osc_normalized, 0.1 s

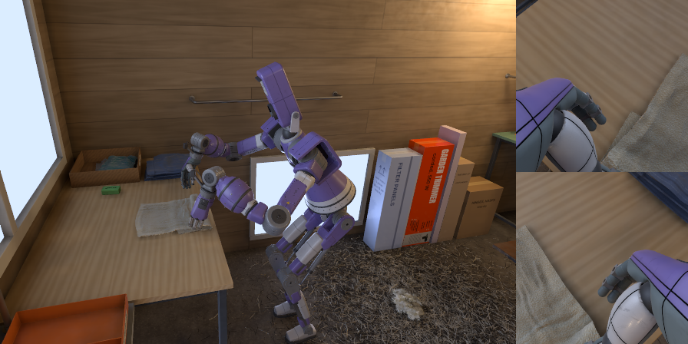R 550 -176 81, 7 62 -78, 43 -72 -54, 60, tips 15 9 124, 21 84 125, 4 84 125, -13 85 122. L 560 143 80, 3 -63 -78, -47 -70 54, 60, tips 15 -10 124, 21 -84 125, 4 -84 125, -13 -84 122. Base. Camera 705 1400 837, -28 -87 -40, -95 30 2

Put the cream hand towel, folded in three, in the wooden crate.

[0.021, 0.012, 0.013, -0.044, -0.023, 0.076, -0.25, 0.000, 0.000, 0.000, 0.000, 0.000, 0.000, 0.000, 0.000, 0.000, 0.000, 0.000, 0.000, 0.019, -0.014, 0.009, 0.042, -0.019, -0.075, -0.25, 0.000, 0.000, 0.000, 0.000, 0.000, 0.000, 0.000, 0.000, 0.000, 0.000, 0.000, 0.000, 0.000, 0.000, 0.000]
